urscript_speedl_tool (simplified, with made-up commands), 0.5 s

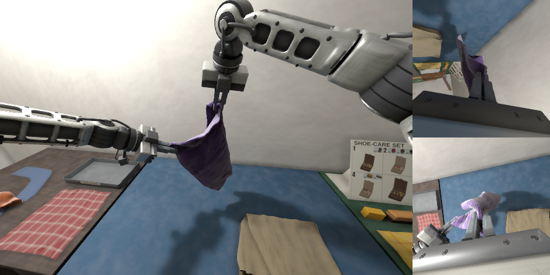R 39 116 427, -8 92 39, 99 10 -4, 8. L -120 269 416, 71 53 47, -27 -41 87, 3. Base. Head -2 28. Camera 1384, 0 47 88, 100 0 0

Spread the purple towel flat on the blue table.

right: speedl(in_tool([0.000, 0.000, 0.000, 0.00, 0.00, 0.00]), a=5)
right: rq_move(236)
left: speedl(in_tool([-0.036, 0.065, -0.096, 0.01, 0.48, 0.36]), a=5)
left: rq_move(255)
set_base([0.000, 0.000, 0.000])
set_head([0.00, 0.00])
